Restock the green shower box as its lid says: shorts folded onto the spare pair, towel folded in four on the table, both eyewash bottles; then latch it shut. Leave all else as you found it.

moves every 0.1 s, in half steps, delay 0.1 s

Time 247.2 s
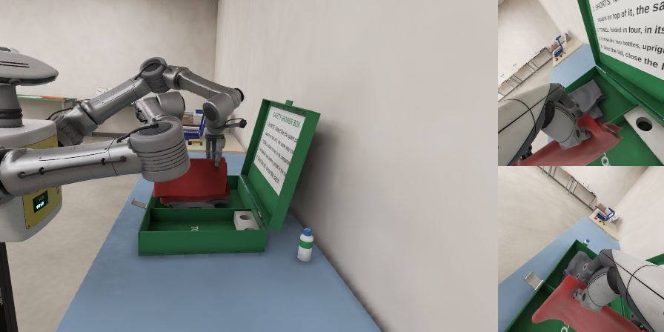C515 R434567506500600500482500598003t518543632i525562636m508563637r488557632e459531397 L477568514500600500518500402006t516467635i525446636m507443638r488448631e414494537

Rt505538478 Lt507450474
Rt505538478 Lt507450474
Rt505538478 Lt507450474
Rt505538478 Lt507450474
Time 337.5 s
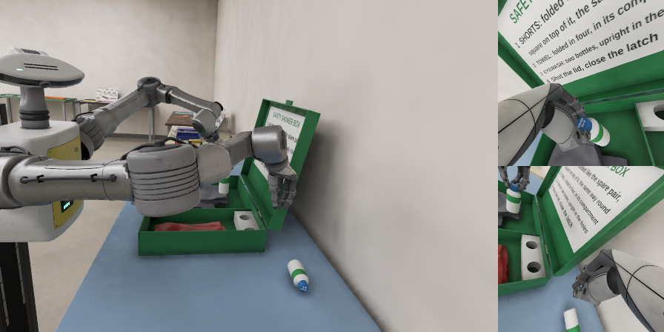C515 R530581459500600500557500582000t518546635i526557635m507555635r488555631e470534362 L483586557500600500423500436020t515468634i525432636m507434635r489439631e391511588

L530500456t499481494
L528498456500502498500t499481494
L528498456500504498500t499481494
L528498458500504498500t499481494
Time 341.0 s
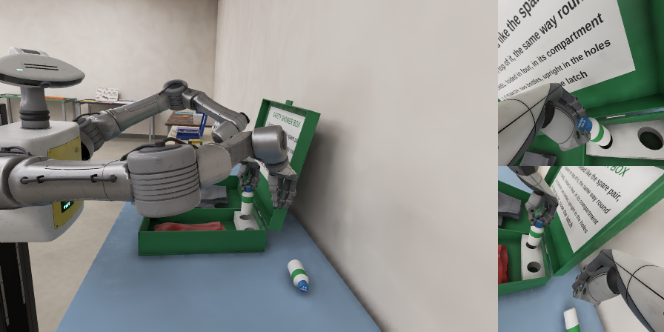C515 R530581459500600500557500582000t518546635i526557635m507555635r488555631e470534362 L508592521500600500418500442019t515468634i526432636m507434635r489439631e426512564

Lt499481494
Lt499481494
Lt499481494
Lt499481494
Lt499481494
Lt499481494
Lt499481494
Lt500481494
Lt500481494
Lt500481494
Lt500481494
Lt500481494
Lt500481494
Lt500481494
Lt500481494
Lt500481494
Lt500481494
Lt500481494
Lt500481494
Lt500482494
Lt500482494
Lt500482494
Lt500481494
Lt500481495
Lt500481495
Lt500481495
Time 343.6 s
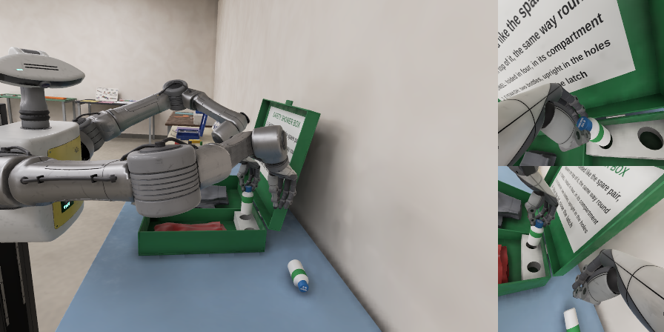C515 R530581459500600500557500582000t518546635i526557635m507555635r488555631e470534362 L508592521500600500418500442019t515468634i526432636m507434635r489439631e426512564

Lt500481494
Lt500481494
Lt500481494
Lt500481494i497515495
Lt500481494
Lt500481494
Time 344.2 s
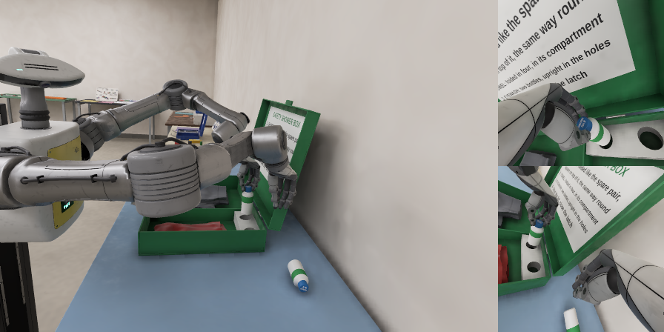C515 R530581459500600500557500582000t518546635i526557635m507555635r488555631e470534362 L508592521500600500418500442019t515468634i526432636m507434635r489439631e426512564

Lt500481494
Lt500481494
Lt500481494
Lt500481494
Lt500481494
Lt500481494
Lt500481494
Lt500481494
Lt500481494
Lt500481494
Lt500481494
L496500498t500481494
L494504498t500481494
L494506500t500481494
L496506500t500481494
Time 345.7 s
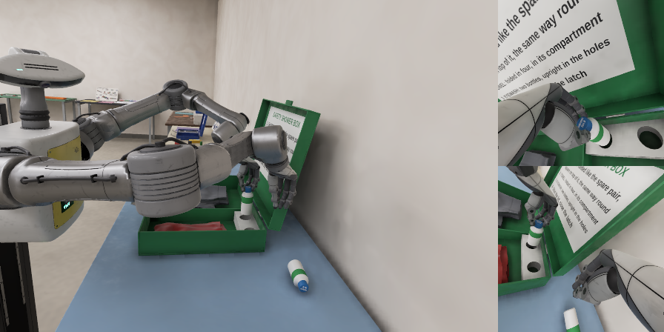C515 R530581459500600500557500582000t518546635i526557635m507555635r488555631e470534362 L508592521500600500418500442019t515468634i525432636m507434635r489439631e426512564

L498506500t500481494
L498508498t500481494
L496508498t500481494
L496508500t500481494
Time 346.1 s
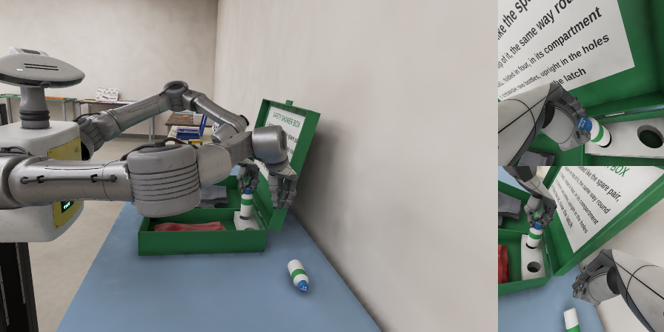C515 R530581459500600500557500582000t518546635i526557635m507555635r488555631e470534362 L507594521500600500418500442019t515468634i525432636m507434635r489439631e427513564

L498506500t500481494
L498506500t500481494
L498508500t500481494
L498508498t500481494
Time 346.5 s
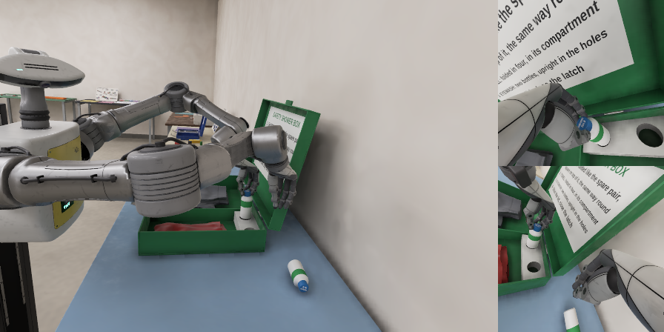C515 R530581459500600500557500582000t518546635i526557635m507555635r488555631e470534362 L507596521500600500418500442019t515468634i525432636m507434635r489439631e427514564

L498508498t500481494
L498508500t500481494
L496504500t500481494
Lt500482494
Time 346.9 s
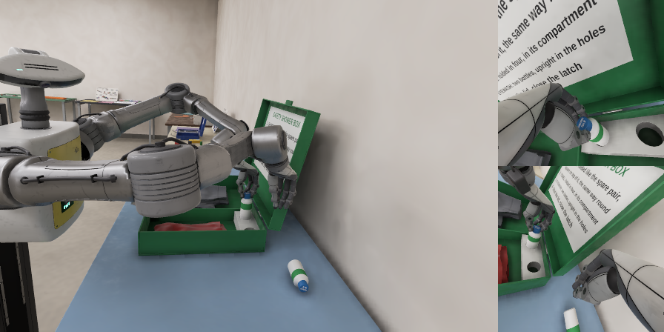C515 R530581459500600500557500582000t518546635i526557635m507555635r488555631e470534362 L507599521500600500418500442019t515468634i525432636m507434635r489439631e428515564

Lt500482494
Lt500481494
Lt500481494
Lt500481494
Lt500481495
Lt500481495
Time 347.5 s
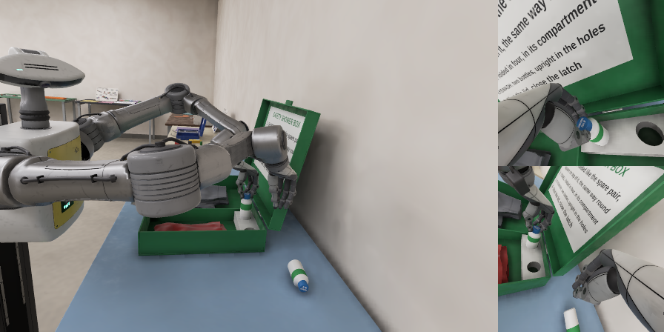C515 R530581459500600500557500582000t518546635i526557635m507555635r488555631e470534362 L507599521500600500418500442019t515469634i525432636m507434635r489439631e428515564

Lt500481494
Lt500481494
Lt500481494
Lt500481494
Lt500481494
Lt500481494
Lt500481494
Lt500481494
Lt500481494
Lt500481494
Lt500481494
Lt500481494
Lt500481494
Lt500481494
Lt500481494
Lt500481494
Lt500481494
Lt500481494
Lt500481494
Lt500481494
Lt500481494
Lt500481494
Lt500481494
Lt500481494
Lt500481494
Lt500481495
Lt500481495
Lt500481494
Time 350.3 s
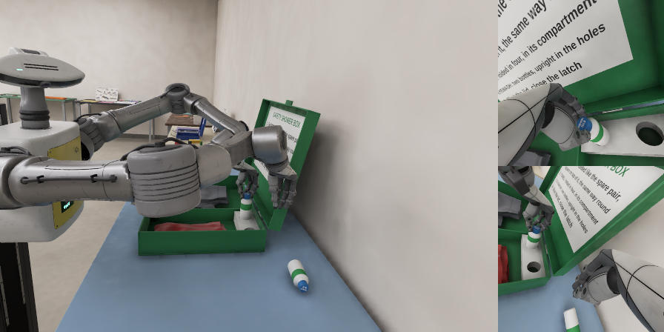C515 R530581459500600500557500582000t518546635i526557635m507555635r488555631e470534362 L507599521500600500418500442019t515468634i525432636m507434635r489439631e428515564

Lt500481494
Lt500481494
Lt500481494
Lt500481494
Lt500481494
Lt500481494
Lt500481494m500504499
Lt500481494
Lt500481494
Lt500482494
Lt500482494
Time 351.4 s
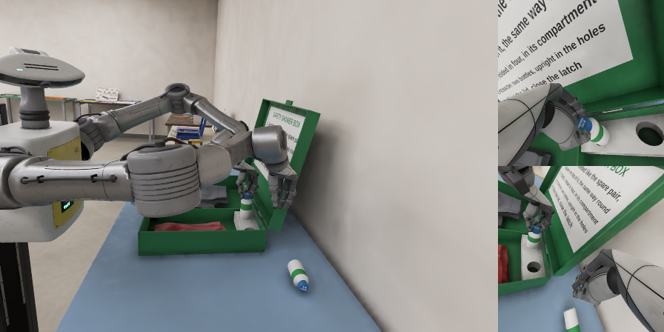C515 R530581459500600500557500582000t518546635i526557635m507555635r488555631e470534362 L507599521500600500418500442019t515468634i525432636m507434635r489439631e428515564

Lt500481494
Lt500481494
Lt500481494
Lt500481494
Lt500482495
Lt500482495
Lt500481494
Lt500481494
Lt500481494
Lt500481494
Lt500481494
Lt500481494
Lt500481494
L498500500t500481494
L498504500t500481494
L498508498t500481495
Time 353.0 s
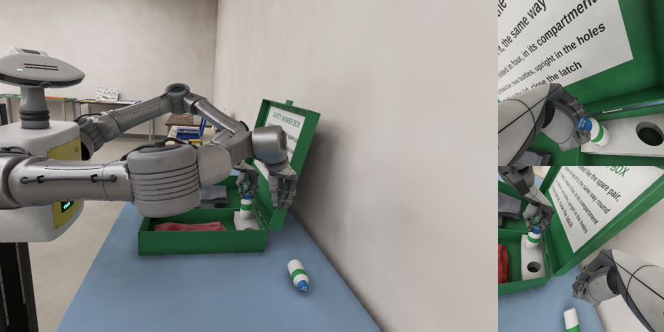C515 R530581459500600500557500582000t518546635i526557635m507555635r488555631e470534362 L507600521500600500418500442019t515469634i525432636m507434635r489439631e428515564

L498510498t500481495
L498510500t500481494
L500510500t500481494
L500510500t500481494
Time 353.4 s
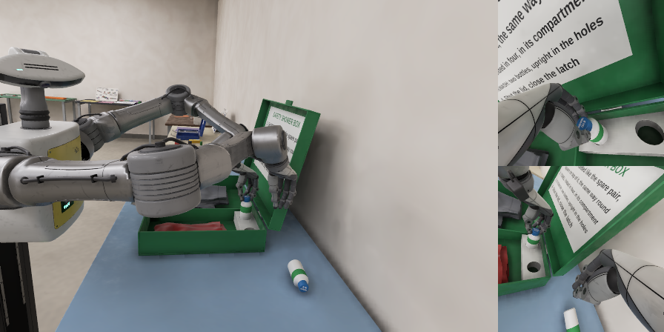C515 R530581459500600500557500582000t518546635i526557635m507555635r488555631e470534362 L507602521500600500418500442019t515469634i525432636m507434635r489439631e429517564

L498510498t500482494m500504498
L498510498t500482494
L498510500t500481494
L498510500t500481494e510504491
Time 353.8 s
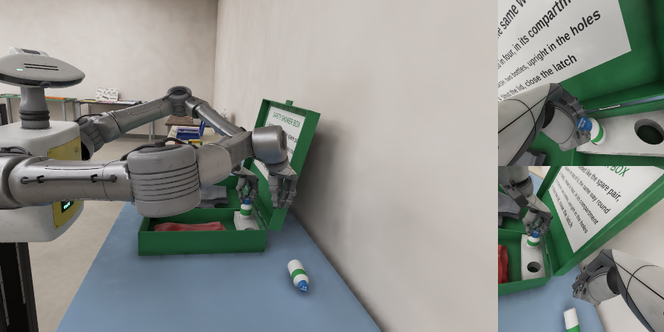C515 R530581459500600500557500582000t518546635i526557635m507555635r488555631e470534362 L508605521500600500418500442020t515469634i525432636m507434635r489439631e430518563

L498510500t500481495
L498508500t500481495
Lt500481495
Lt500481494
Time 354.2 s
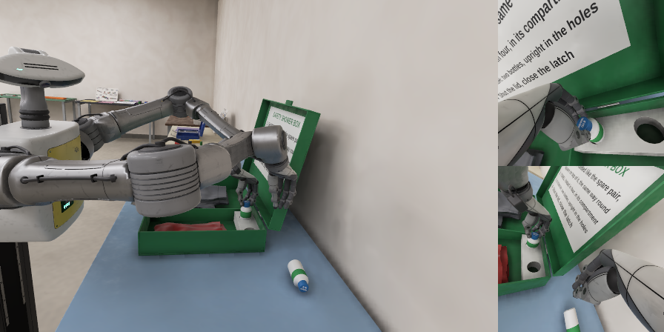C515 R530581459500600500557500582000t518546635i526557635m507555635r488555631e470534362 L508608521500600500418500442020t515469634i525432636m507434635r489439631e431518563

Lt500481494
Lt500481494
Lt500481494
Lt500481494
Lt500481494
Lt500482494
Lt500482494i498515495
Lt500481494
Lt500481495
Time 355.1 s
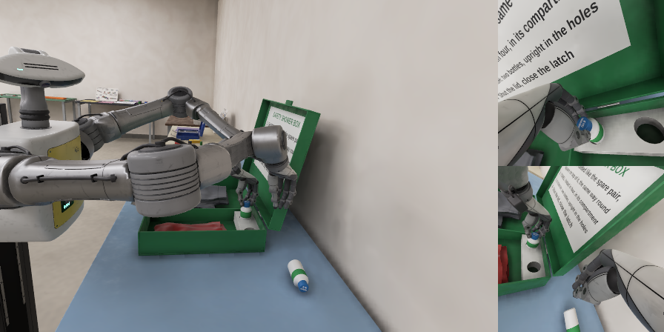C515 R530581459500600500557500582000t518546635i526557635m507555635r488555631e470534362 L508608521500600500418500442020t515469634i525432636m507434635r489439631e431519563

Lt499483495i498514495
Lt499486496i498512496m500503499
Lt500493498i499506498m500502499
Lt500499500i499500500m500499500
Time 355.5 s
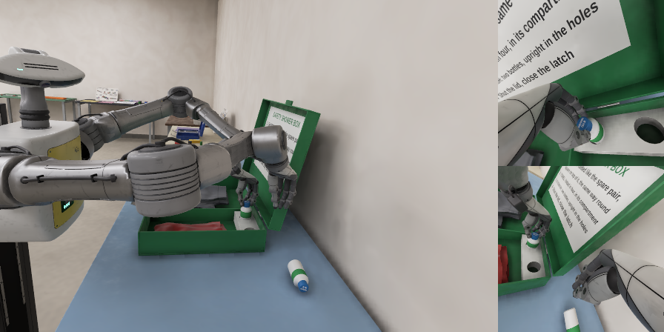C515 R530581459500600500557500582000t518546635i526557635m507555635r488555631e470534362 L508608521500600500418500442020t515469634i526432636m507434635r489439631e431519563

Lt500500499i500499500r500499500
Lt500500499i500499500m500499500
Lt500501500i500499500m500499500r500498500
hold
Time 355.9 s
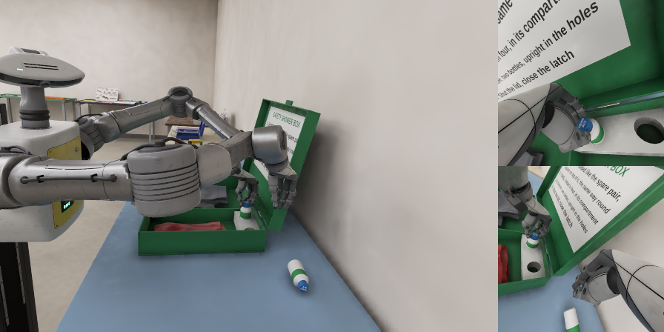C515 R530581459500600500557500582000t518546635i526557635m507555635r488555631e470534362 L508608521500600500418500442023t515471634i526430636m507432635r489438631e431519563

Lt499504500i500496500m500496500r500495500
Li500495500m500494500r500491500
Lt500502500i499497500m500495500r500490500
Lt500498500i499500499m500498500r500494500
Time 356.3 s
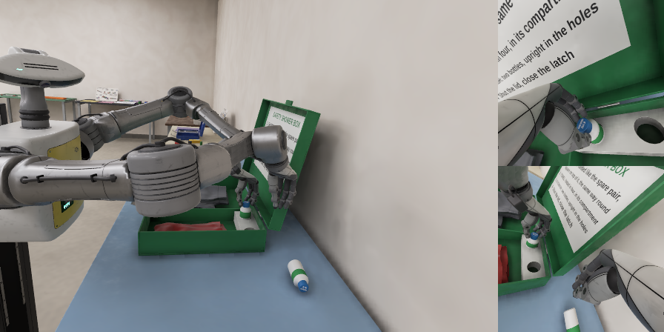C515 R530581459500600500557500582000t518546635i526557635m507555635r488555631e470534362 L508607521500600500418500442031t514474634i526426636m507427635r489431631e431518563

Lt500501500i499498499m500497500r500494500
Lt500503500i500496500m500496500r500495500
hold
Lt500501500i500499500m500499500r500499500
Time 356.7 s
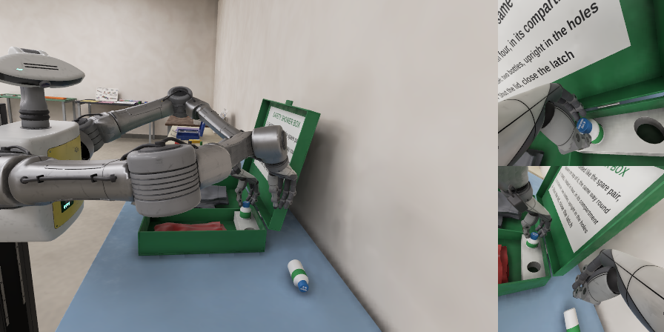C515 R530581459500600500557500582000t518546635i526557635m507555635r488555631e470534362 L508607521500600500418500442036t514475634i525423635m507423635r489423631e431518563

Lt500502500i500497500m500497500r500497500
Lt499504500i500496500m500496500r500495500
hold
hold
hold
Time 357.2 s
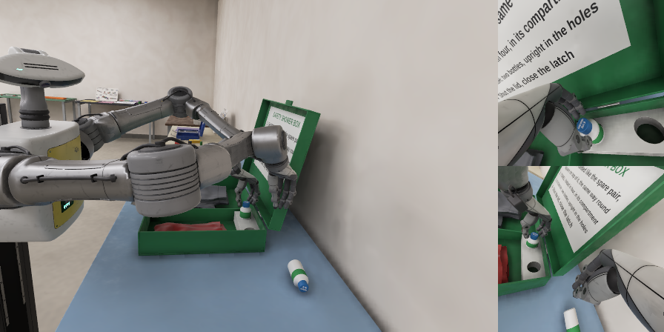C515 R530581459500600500557500582000t518546635i526557635m507555635r488555631e470534362 L508607521500600500418500442044t514479634i525419636m507419635r488418631e431518563

Lt500499500r500501500
L498496498t500501500i500498500m500498500r500499500
L498488498t500499500i500500499m499500500r500501500
L496478500t500503500i500498500m500498500r500498500
L496468500t500501500i500500501m500501500r500500501
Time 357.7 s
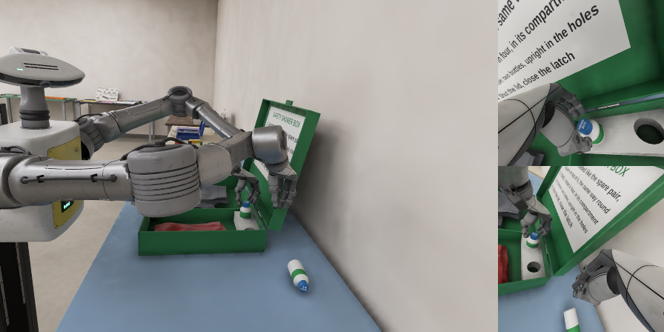C515 R530581459500600500557500582000t518546635i526557635m507555635r488555631e470534362 L508606521500600500418500442046t514480634i525418635m506418635r488418631e430518563

L498462500t499503500i500497500m500497500r500497500
L498458498t500501500i500501500m500499500r501500500
L498460500t499503500i500497500m500496500r500497500
L498464500t500501500i500499500m500501500r500500501
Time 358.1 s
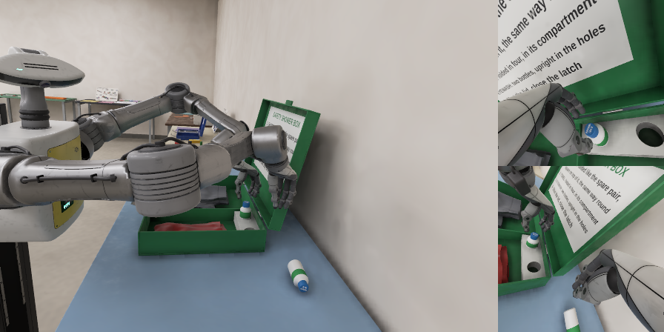C515 R530581459500600500557500582000t518546635i526557635m507555635r488555631e470534362 L508598521500600500418500443050t513482634i525417635m506416635r489416631e428515563

L498468502502502500500t500502500i500497500m500498500r500497500
L494472504502506500500t500499500i500500499m500501500r500500499
L490476509500508500500t500502500i500498500m500498500r500498499
L489478515500508500500t500501500i500501500m500499500r500501500
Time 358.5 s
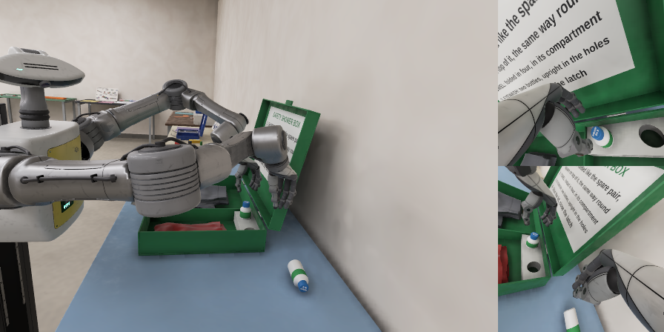C515 R530581459500600500557500582000t518546635i526557635m507555635r488555631e470534362 L507592522500600501417501445052t513483634i525415635m506415635r489414631e426512564

L485478523500508500500t500502500i500498500m500498500r500498500
L482478529500508500500t500501500i499500500m500499500r500500501
L478478535500508500500t500501500i500498500m500499500r500498500
L474480540500510500500i500499500r500499500
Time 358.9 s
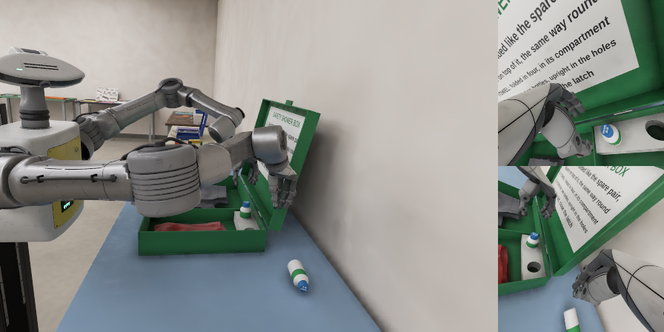C515 R530581459500600500557500582000t518546635i526557635m507555635r488555631e470534362 L504588527501600500413501450055t513485634i524414635m507413635r489413631e420511569

L470480544498510500500t500501500m500499500
L469482548498508500500
L467484554500508500500t500501500i500499500m500499500r500499500
L465484556500508502500i500499500r499500500
